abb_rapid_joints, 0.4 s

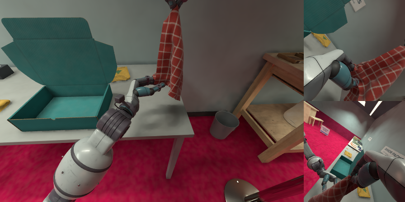R joints 134 47 -65 90 127 -79 -31, 703 -122 472, 3 25 -97, 9 96 25, 0, tips 20 53 151, 29 69 154, 5 67 153. L joints 52 22 -33 131 5 -42 115, 677 -76 203, 34 -94 3, -94 -34 -1, 14, tips 21 -40 153, 30 -74 155, 6 -75 155. Torso joints 333. Base. Head -5 42. Camera 248 -7 490, 74 -7 -67, -9 -100 0
T_ROB_R: MoveAbsJ [133.8,47.0,-64.5,90.4,127.2,-78.7,-31.1], vmax, fine, tool0;
T_ROB_R: g_MoveTo 0.0;
T_ROB_R: Set_thumb [19.7,53.5,151.2];
T_ROB_R: Set_index [29.1,68.6,154.1];
T_ROB_R: Set_middle [5.1,67.5,153.1];
T_ROB_L: MoveAbsJ [52.2,21.9,-33.2,130.6,4.8,-41.8,115.3], vmax, fine, tool0;
T_ROB_L: g_MoveTo 14.2;
T_ROB_L: Set_thumb [21.4,-40.0,153.4];
T_ROB_L: Set_index [29.7,-73.9,154.6];
T_ROB_L: Set_middle [6.0,-75.2,154.5];
Set_torso [333.4];
Set_base [0.0,0.0,0.0];
Set_head [-5.1,42.1];

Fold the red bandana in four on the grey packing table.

T_ROB_R: Set_thumb [25.0,75.0,142.2];
T_ROB_R: Set_index [28.8,51.4,146.9];
T_ROB_R: Set_middle [5.9,61.1,150.2];
T_ROB_L: MoveAbsJ [52.5,22.0,-33.1,130.1,5.3,-41.4,115.2], vmax, fine, tool0;
T_ROB_L: g_MoveTo 0.0;
T_ROB_L: Set_thumb [21.5,-47.6,153.7];
T_ROB_L: Set_index [29.7,-66.1,154.8];
T_ROB_L: Set_middle [6.0,-67.1,154.8];
Set_head [-5.2,41.9];
